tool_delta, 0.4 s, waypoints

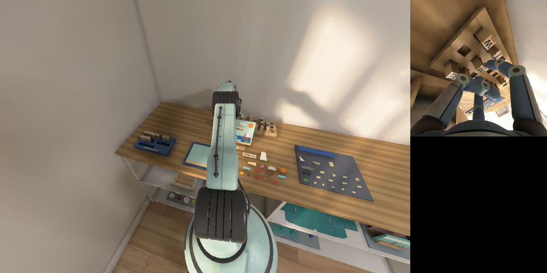R 233 667 830, 42 91 4, 90 -42 9, 36, tips 0 29 102, 22 13 147, -21 12 147. Base. Head -73 46. Camera 728, 0 72 70, 100 0 0

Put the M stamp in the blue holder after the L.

R500495511500500500501t500500499i500500500m500500500 E500500
